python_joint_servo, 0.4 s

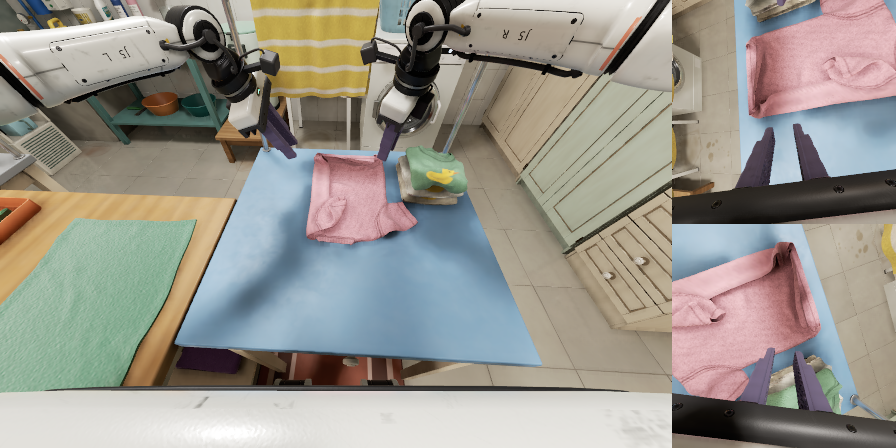R joints 107 22 -106 71 -82 74 -10, 622 -123 910, 26 5 -96, 82 -54 20, 28. L joints 100 31 -98 73 -75 64 -53, 632 112 910, 28 -35 -89, -96 -1 -29, 29. Torso joints 267. Base. Head 0 52. Camera 145 0 1229, 61 0 -79, 0 -100 0
right.servo_j([1.867, 0.380, -1.850, 1.239, -1.424, 1.293, -0.172])
right.gripper.move(0.028)
left.servo_j([1.752, 0.545, -1.714, 1.272, -1.316, 1.114, -0.922])
left.gripper.move(0.029)
torso.move(0.267)
base.move(0.000, 0.000, 0.000)
head.move(0.001, 0.909)

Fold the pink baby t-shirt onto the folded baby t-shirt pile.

right.servo_j([1.918, 0.414, -1.888, 1.337, -1.357, 1.356, 0.142])
left.servo_j([1.796, 0.662, -1.745, 1.451, -1.293, 1.122, -0.865])
left.gripper.move(0.032)
